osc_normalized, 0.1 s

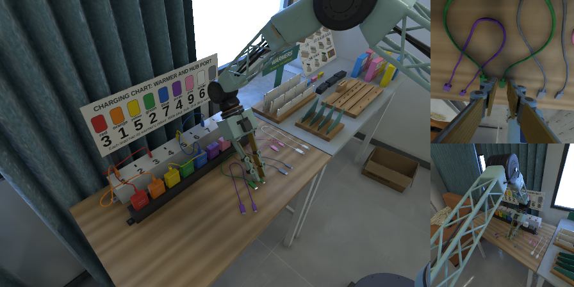R 721 169 28, -64 8 -77, -12 -99 0, 24. Camera 370 715 744, 55 -51 -66, -69 -72 -2

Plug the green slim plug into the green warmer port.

[-0.003, 0.000, 0.005, 0.000, 0.000, 0.000, 0.84]
